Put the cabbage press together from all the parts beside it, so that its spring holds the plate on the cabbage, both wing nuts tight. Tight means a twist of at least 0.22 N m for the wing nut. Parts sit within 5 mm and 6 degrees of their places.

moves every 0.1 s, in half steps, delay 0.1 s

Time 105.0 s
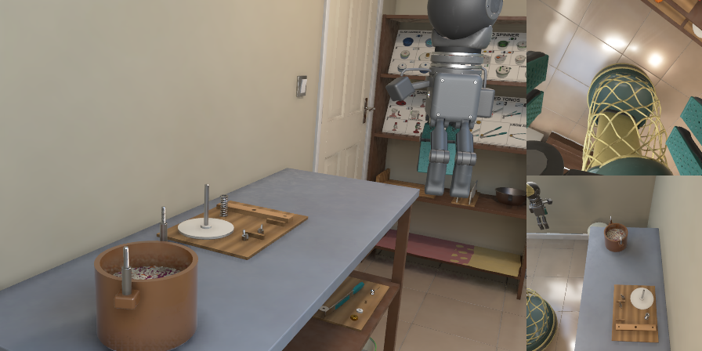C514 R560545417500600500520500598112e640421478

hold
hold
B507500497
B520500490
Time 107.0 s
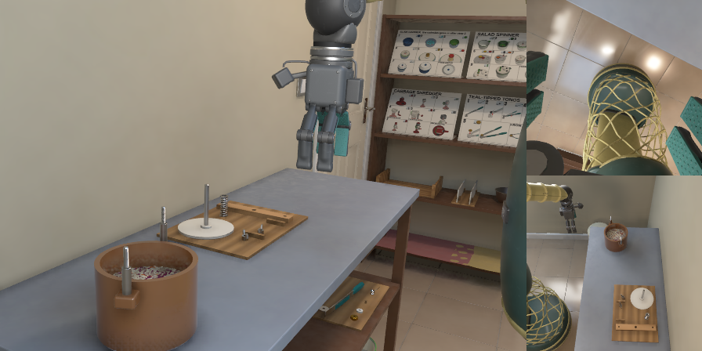C514 R523545445500600501532499595109e608422498

R465516584498498501460e453516600
R459518595498498501474e465516584
R457518596501498502500e475516568
R457518596503496501500e479514559
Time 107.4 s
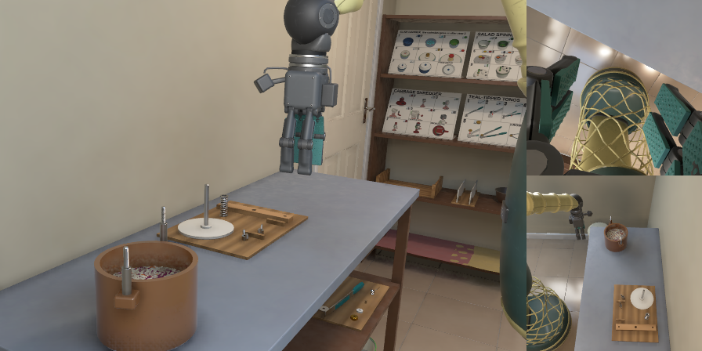C514 R515549464500600499531500595069e600425517

R456518599
R456518601500498500500
R457518600501498502500
R458518598501498502500
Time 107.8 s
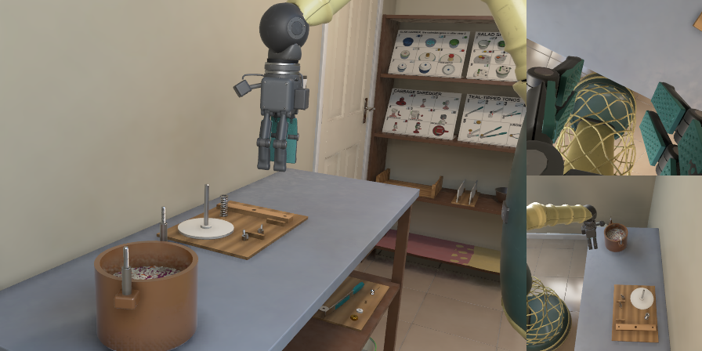C514 R505553486500600499529501596066e596429530

R456518599501498502500e479524559
R456518601503496501500e480526561
R456518601
R458518598500498500500
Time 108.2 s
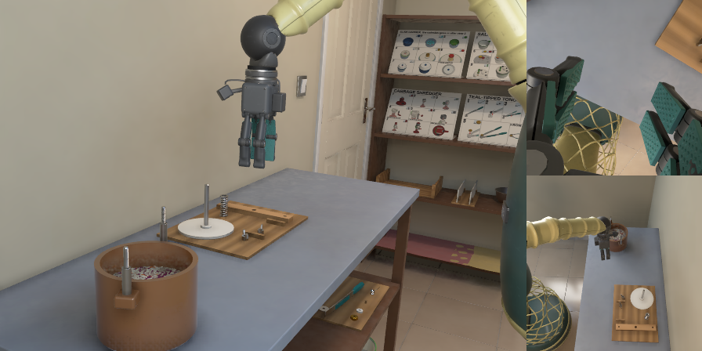C514 R496558509500600500527500596066e591435544

R458518598500498500500
R457518600501496502500e482526536
R456518599e483526533
R457516596503498501500e480532541
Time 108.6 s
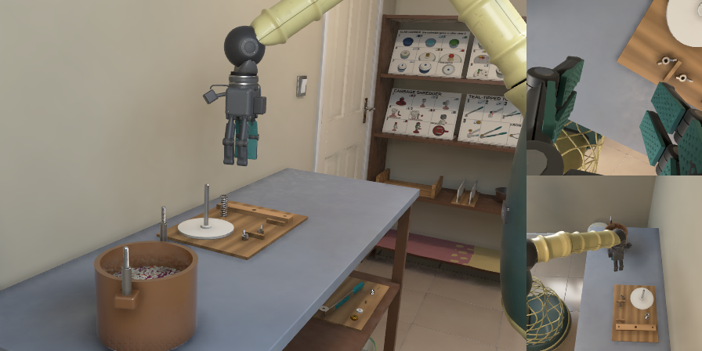C514 R487562531500600499524501597066e587442554

R458518598503498501500
R456520601501498502500
R456518599501496502500
R458518598
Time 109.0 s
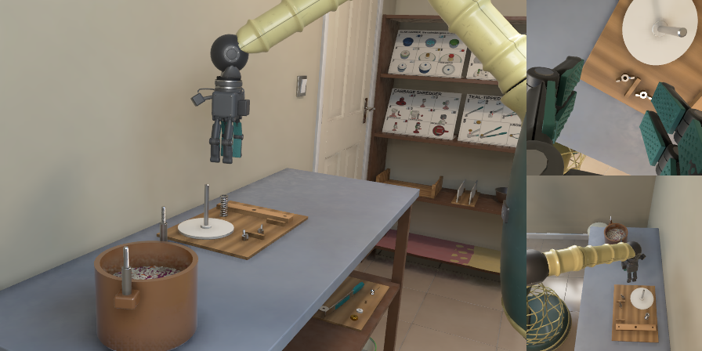C514 R477566553500600499522501597066e582451565

R458522593503498501500
R461528590501496502500e475552541
R470534566e481546534
R483534539e483532519
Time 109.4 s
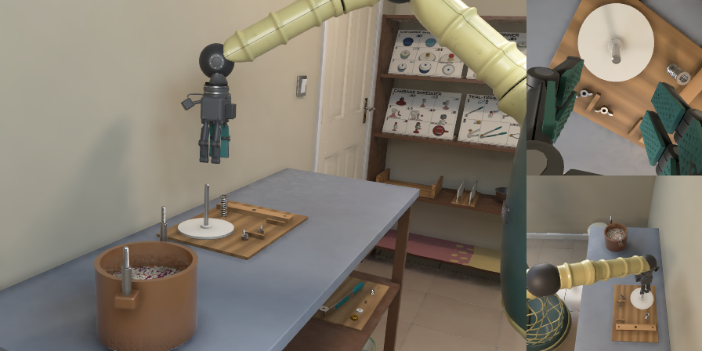C514 R469573572500600499520501598066e577461573

R494520514503500501500e489514505
hold
hold
hold
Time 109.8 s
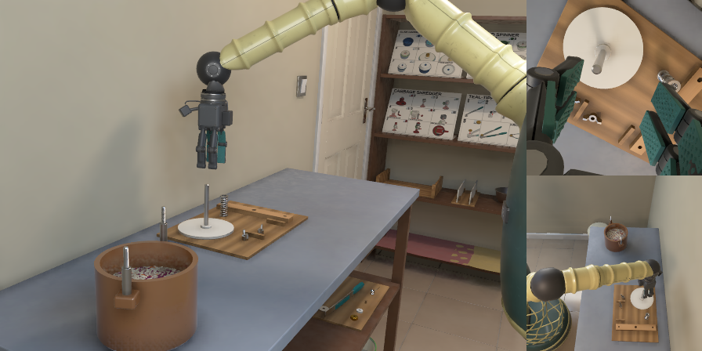C514 R468575573500600500520500598066e576463574

R494518487500500500468
R490534474
R488546470
R491548478
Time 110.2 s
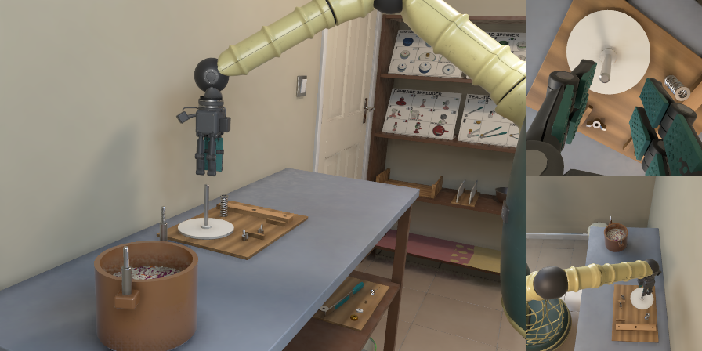C514 R467582569500600500520500598033e572466572

R497552488
R501552497500500500500
R500546500
R500538500
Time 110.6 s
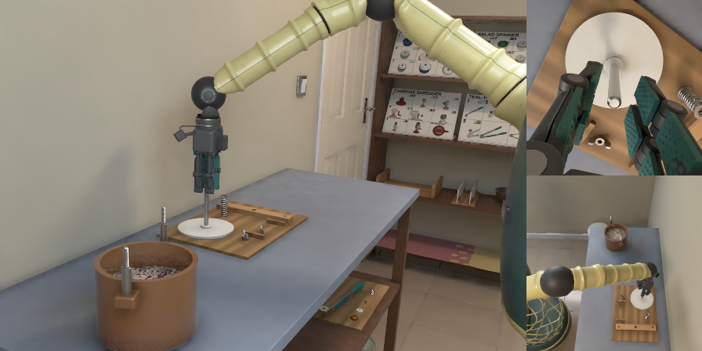C514 R466593568500600500520500598034e568471571

R499522498
hold
R502498499
hold
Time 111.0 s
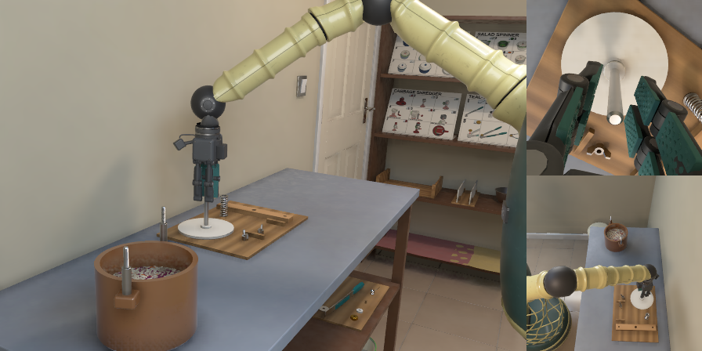C514 R466596568500600500520500598034e567472571

hold
hold
R500500500500500500466
hold
hold
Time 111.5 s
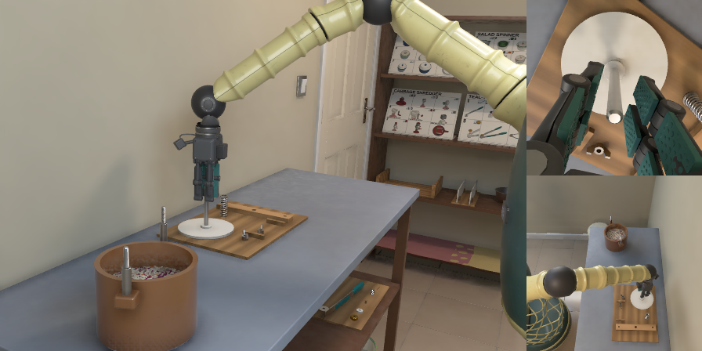C514 R466596568500600500520500598013e567472571

hold
hold
hold
R499486498e506496504
R499460498e515484504
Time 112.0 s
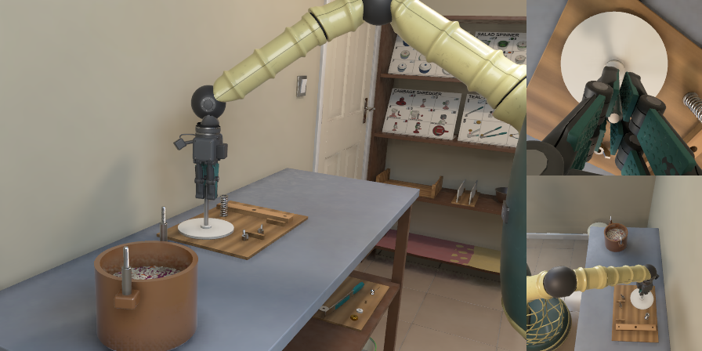C514 R466595568500600500520500598005e567472572

R501430493e522468496
R500406482500498500500e525458488
R499404465e521458479
R494412445500498500500e516458468
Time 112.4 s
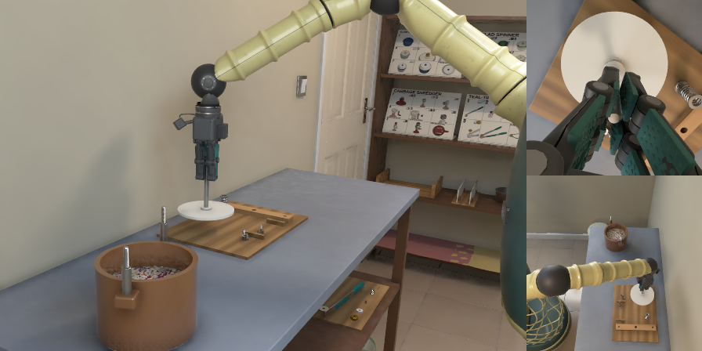C514 R466577564500600500519500598005e572464569

R492426428500498500500e508464461
R491436416500498500500e501470455
R490446409500496500500
R491450407
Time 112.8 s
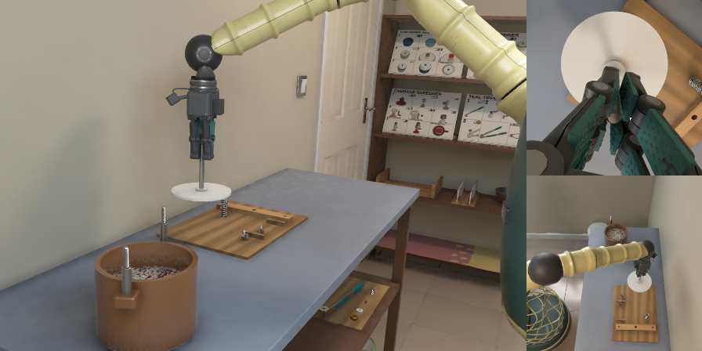C514 R464563547500600500517500599005e573457559

R491452407500498500500
R492452404500498500500
R491454407500498500500e493484452
R491454407500498500500
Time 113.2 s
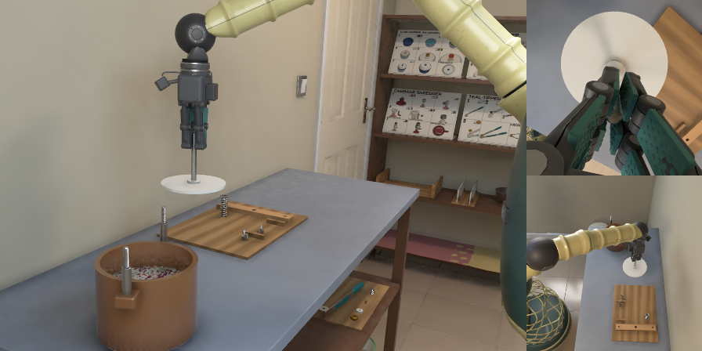C514 R462553526500600500516499599005e572452547

R491456407
R491458402500498500500
R490464401500496500500
R492470400e488500448
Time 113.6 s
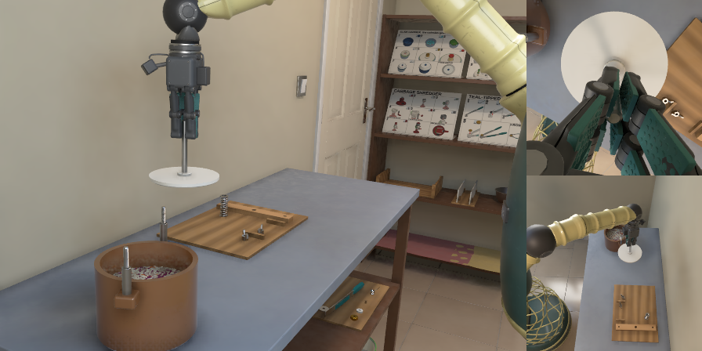C514 R459544505501600501514499599005e570449534

R490476401498498501500
R489482399
R490488396500498500500
R491494393
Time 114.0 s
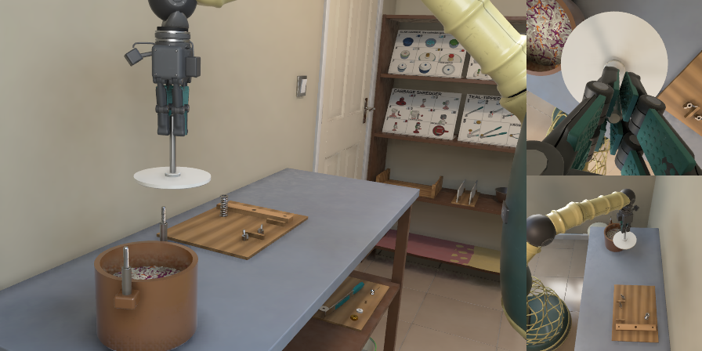C514 R457540483501600500512500599005e566451521

R490498396500498500500
R489498399498496501500e479520443
R491502398e479524443
R491510402e479526439
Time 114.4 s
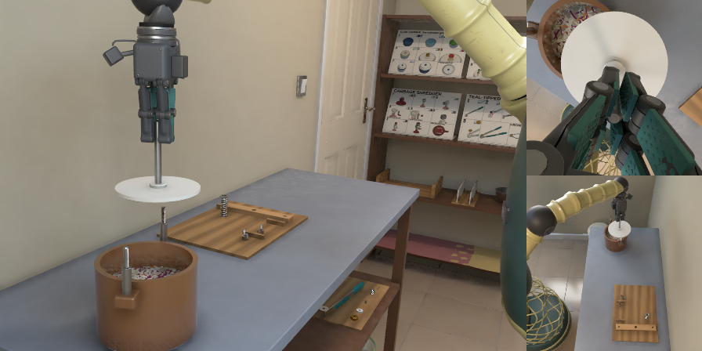C514 R454541460500600500511500599005e562455507

R493522421500498500500e481526451
R497534457
R498532487
R501514502
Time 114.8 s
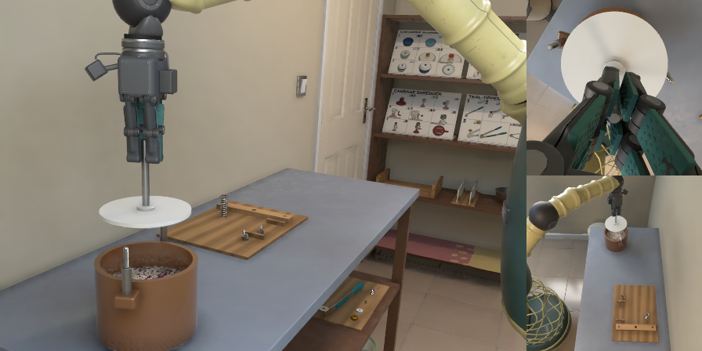C514 R453547449501600500510500600005e558460500

R501500502
hold
hold
R501522502e494508510
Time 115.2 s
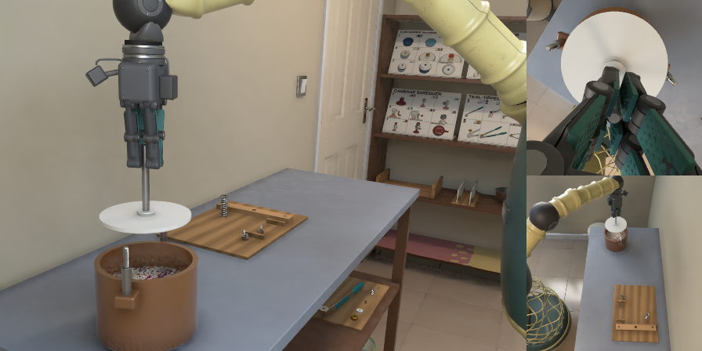C514 R453547449501600500510500600005e558460500

R501548502e481522525
R502564499e479528521
R501564497500498500500e482524509
R501552497
